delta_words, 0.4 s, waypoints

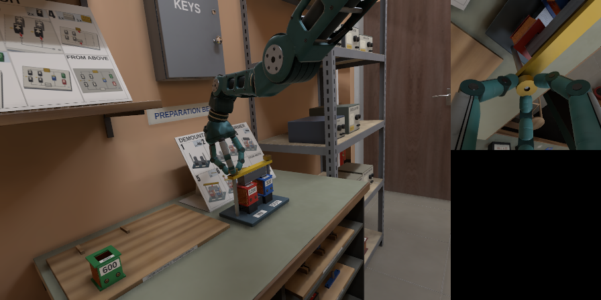R -2 208 744, 23 96 -14, 84 -26 -47, 24, tips 0 -20 152, 18 10 152, -17 10 151. Base. Camera 1203, -2 20 98, 99 11 0

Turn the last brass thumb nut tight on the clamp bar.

R up 1 away 1 tipaway 1 cw 18 close 15t500510496i491491494m508493496 B499500500
